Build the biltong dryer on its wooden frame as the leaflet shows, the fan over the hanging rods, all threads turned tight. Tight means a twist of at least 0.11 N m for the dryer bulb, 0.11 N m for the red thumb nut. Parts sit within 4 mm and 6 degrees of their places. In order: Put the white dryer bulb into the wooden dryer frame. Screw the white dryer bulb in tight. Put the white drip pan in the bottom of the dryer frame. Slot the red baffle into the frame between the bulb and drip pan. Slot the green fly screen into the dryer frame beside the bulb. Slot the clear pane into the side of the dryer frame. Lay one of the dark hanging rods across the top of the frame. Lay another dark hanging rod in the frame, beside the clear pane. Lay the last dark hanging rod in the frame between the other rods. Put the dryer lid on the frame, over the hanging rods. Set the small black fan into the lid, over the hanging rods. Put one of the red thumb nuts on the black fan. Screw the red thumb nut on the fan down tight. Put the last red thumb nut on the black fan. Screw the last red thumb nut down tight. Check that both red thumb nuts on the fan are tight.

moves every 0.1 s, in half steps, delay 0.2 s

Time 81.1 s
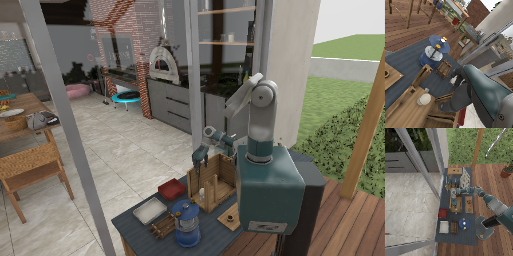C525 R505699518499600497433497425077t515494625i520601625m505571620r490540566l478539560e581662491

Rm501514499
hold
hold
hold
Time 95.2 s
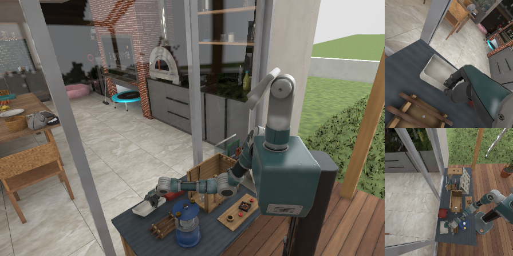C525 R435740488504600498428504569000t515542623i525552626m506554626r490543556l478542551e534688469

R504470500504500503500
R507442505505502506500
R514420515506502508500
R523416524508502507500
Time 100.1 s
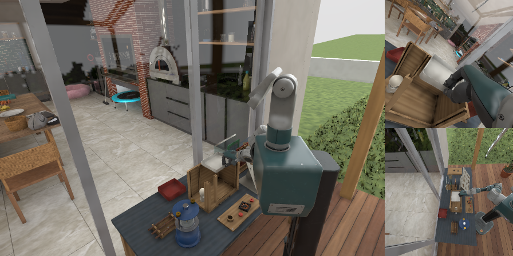C525 R543706530481594528441467573000t516541624i525552626m507554626r490543556l478542551e634665452

R497580499
R497580499
R499578498501502502500
R500580500
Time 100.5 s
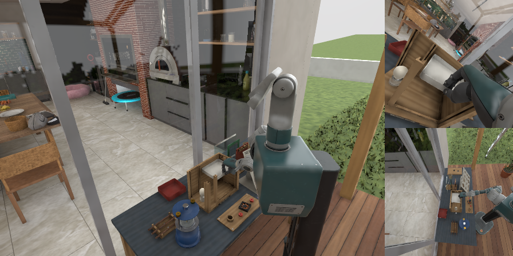C525 R542721530481594527441467573000t516541624i525552626m507553625r490543556l478542551e630671448

R499580498
R497580499
R497576499
R497566499
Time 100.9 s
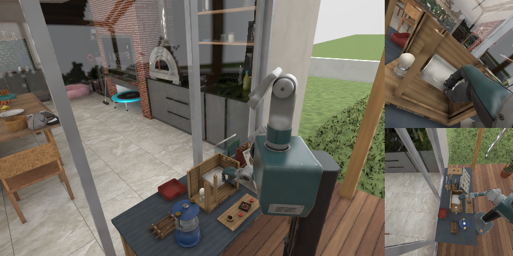C525 R542740530481594528441466574000t516541624i525552626m507553625r490543556l478542551e624677445

R500550500
R499528498
R499510498
hold
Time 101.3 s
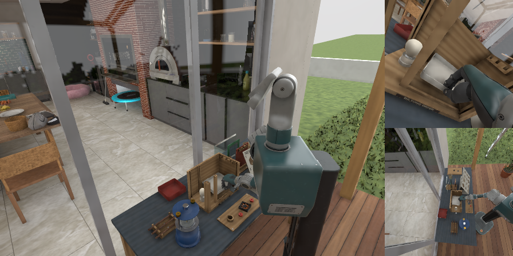C525 R543749530481594528441467574000t516541624i525552626m507553625r490543556l478542551e619680445

hold
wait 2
R500498500
hold
R500498500
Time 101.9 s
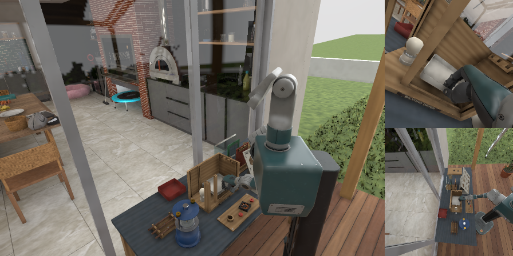C525 R543749530481594528441467574000t516541624i525552626m507553625r490543556l478542551e619680445

hold
hold
R496504497496498496500
R494510496488498490500
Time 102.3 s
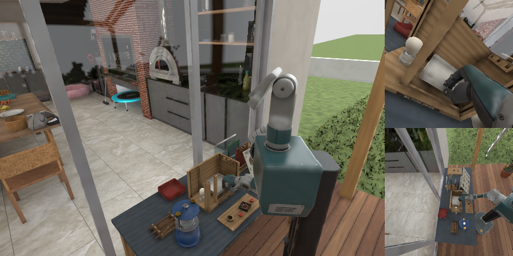C525 R543749530481594527441467574000t516541624i525552626m507553625r490543556l478542551e619680445

R494516496481498485500t508535481i493476487m497479486
R495518498478498482500
R496518497478498482500
R496516500479500481500
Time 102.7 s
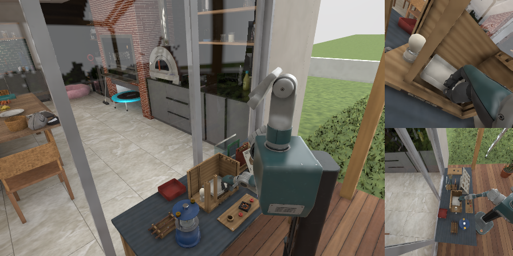C525 R542752529489598516438481576000t516541624i524552626m507553625r490543556l478542551e621678454

R497514499483500484500
R496508502487500488500
R499506498492500493500
R499506498
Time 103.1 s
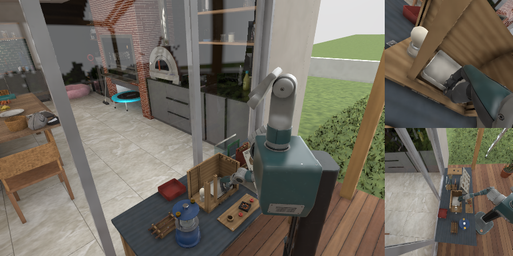C525 R542754529500600504436497577000t516541624i523552626m507552624r490543556l478542551e620677464

R501506497
hold
hold
R503506496500494500500
R505506497500490500500
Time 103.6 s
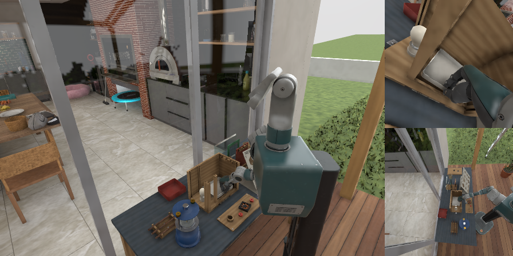C525 R542754529501600502436499577000t516541624i523552626m507552624r490543556l478542551e620677465

hold
hold
hold
R506506495500494500500t506536480
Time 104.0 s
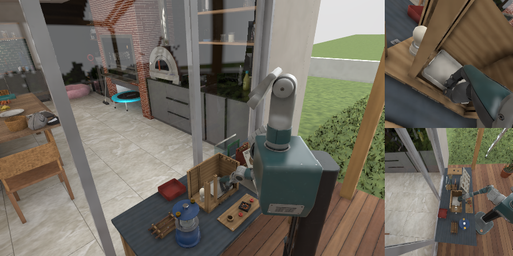C525 R542754529500600502433499574000t517541624i523552626m507552624r490543556l478542551e622674468

R506506495500490500500
R507506496
hold
R505506497501498497500
hold
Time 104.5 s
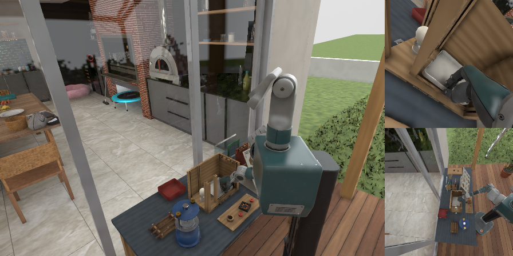C525 R543754529500600502430499571000t517541624i523552626m507551624r490543556l478542551e623672471

hold
R499500498500500500500
hold
Ri494477488m498482488
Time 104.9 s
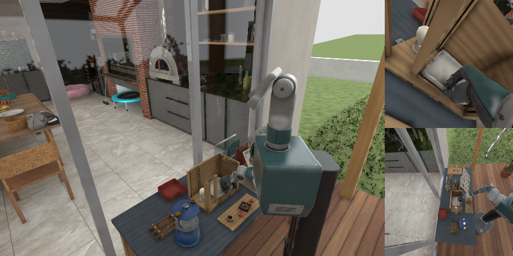C525 R543754529500600502429499570000t516540624i523552626m507551624r490543556l478542551e623672471

hold
R499498498
hold
hold
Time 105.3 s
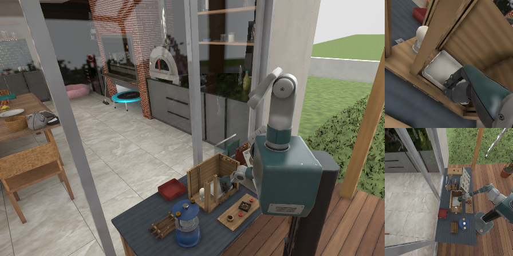C525 R543754529500600502429499570000t516540624i524552626m506551624r490543556l478542551e623672471

hold
Rt505534482i493478489
Rt502518493i497489495m499491495
Rt500499500i500501500m500499500
Rm500501500
Rt500499500i500502500m501502500
